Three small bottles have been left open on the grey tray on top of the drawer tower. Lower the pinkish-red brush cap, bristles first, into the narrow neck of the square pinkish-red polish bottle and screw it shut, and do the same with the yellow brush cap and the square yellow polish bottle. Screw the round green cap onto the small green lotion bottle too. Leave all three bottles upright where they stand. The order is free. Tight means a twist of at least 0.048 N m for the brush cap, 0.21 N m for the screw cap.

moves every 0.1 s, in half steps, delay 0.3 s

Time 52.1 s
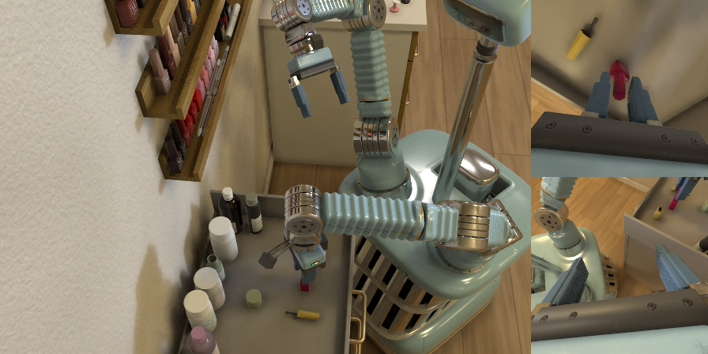C550 R521718479530567432414488450094e553716570 L504759396500600499463500593027e581722399

L502490502500416500500
L502494500500396500500
L502496500500392500500
L502496500500392500500
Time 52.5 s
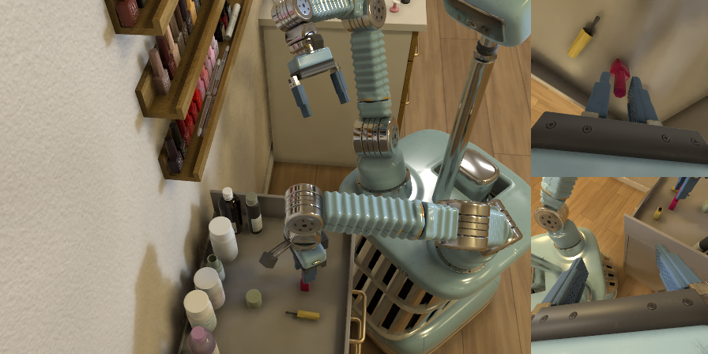C550 R521718479530567432414488450094e553716570 L504757396500600500453500588027e581721400

L502496500498392500500
L502496500498392500500
L502498500500392500500
L502498500500392500500
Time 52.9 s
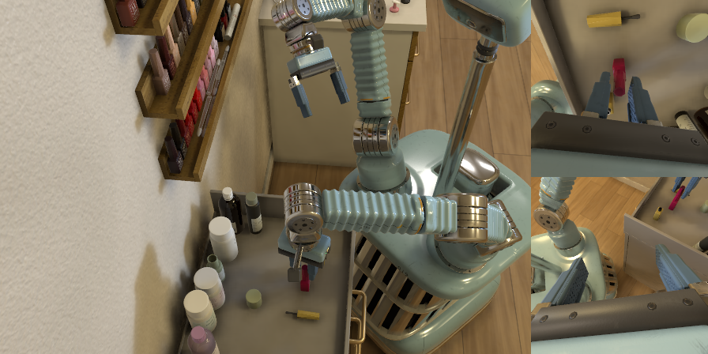C550 R521718479530567432414488450094e553716570 L504757396501600500406501533027e581720403

L502498500500392500500
L502498500498392500500
L502496500498390500500
L502496500500390502500
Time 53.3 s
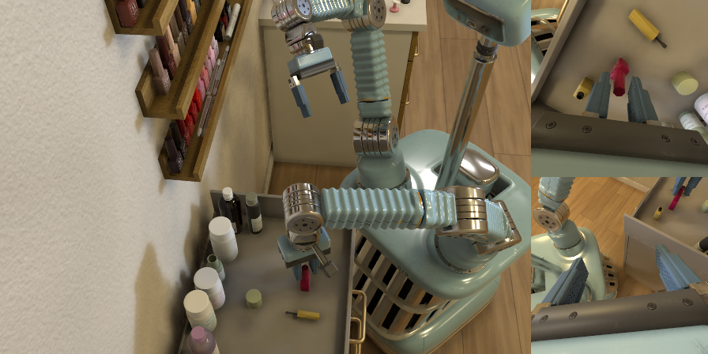C550 R521718479530567432414488450094e553716570 L504757396501600500409501458027e580718405

L502496500500402502473
L504498500500438500500
L502498500500476500500
hold
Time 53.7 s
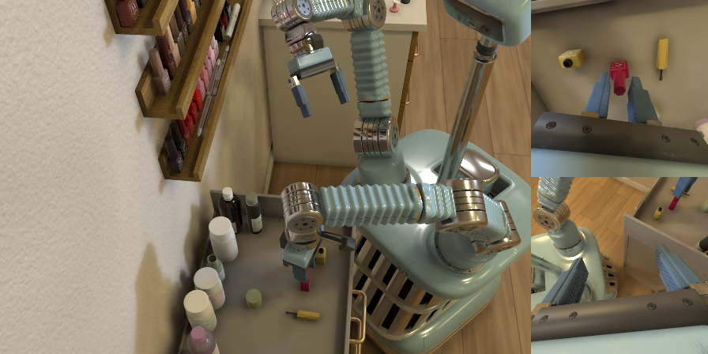C550 R521718479530567432414488450094e553716570 L504757396501600500463500407027e580717408

L502500500
L502504500
L502506500
L502508500
